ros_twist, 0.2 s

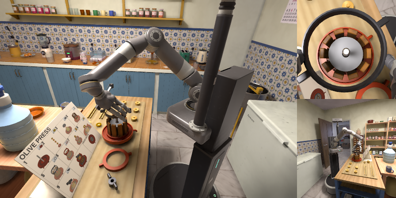R 371 401 230, 20 -48 -85, -92 -38 0, 134, tips 0 -83 176, 30 94 176, 0 75 178, -30 95 176. Base. Camera -355 738 758, 66 -56 -49, -63 -77 3

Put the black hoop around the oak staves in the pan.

twist: {linear: {x: -0.028, y: 0.012, z: -0.132}, angular: {x: 0.00, y: 0.02, z: 0.09}}
gripper: {position: 0.120}
thumb: {thumb_x: 0.000, thumb_y: 0.000, thumb_z: 0.000}
index: {index_x: 0.000, index_y: 0.000, index_z: 0.000}
middle: {middle_x: 0.000, middle_y: 0.000, middle_z: 0.000}
ring: {ring_x: 0.000, ring_y: 0.000, ring_z: 0.000}
cmd_vel: {linear: {x: 0.000, y: 0.000}, angular: {z: 0.00}}
